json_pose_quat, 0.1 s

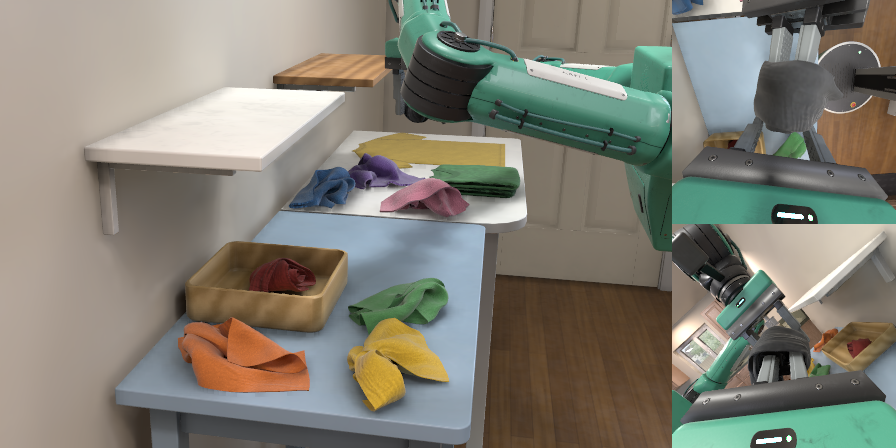R 518 -69 1099, 25 96 12, 84 -15 -53, 15. L 523 -20 1085, -2 -8 -100, -97 25 0, 59. Base. Camera 376 1408 1328, 19 -93 -31, -98 -21 1
{"right": {"position": [0.518, -0.069, 1.099], "rotation": [0.604, -0.615, -0.244, -0.443], "gripper": 0.015}, "left": {"position": [0.523, -0.020, 1.085], "rotation": [0.032, 0.613, -0.789, 0.025], "gripper": 0.059}, "base": [0.000, 0.000, 0.000]}

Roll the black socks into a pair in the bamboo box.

{"right": {"position": [0.518, -0.068, 1.099], "rotation": [0.604, -0.615, -0.245, -0.444]}, "left": {"position": [0.520, -0.027, 1.084], "rotation": [0.030, 0.613, -0.789, 0.025]}}
